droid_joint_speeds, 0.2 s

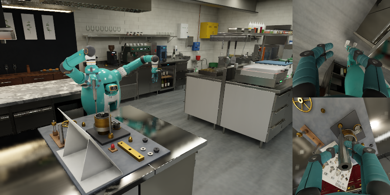R joints 125 81 -92 65 107 -108 -39, 475 -453 339, 10 -4 -99, 65 76 4, 11, tips 0 -13 145, 12 15 146, -12 16 146. L joints 128 99 -104 109 -65 96 -42, 364 385 218, -1 0 -100, 27 -96 0, 40, tips 0 29 145, 12 -28 146, -12 -28 146. Torso joints 485. Base. Camera 1544 -1213 658, -60 74 -30, 78 63 0

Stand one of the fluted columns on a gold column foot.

[-0.02, 0.02, 0.00, 0.04, 0.00, 0.02, 0.02, 1.00, 0.000, 0.000, 0.000, 0.000, 0.000, 0.000, 0.000, 0.000, 0.000, 0.00, 0.00, 0.00, 0.00, 0.00, 0.00, 0.00, 0.68, 0.000, 0.000, 0.000, 0.000, 0.000, 0.000, 0.000, 0.000, 0.000, 0.000, 0.000, 0.000, 0.00]
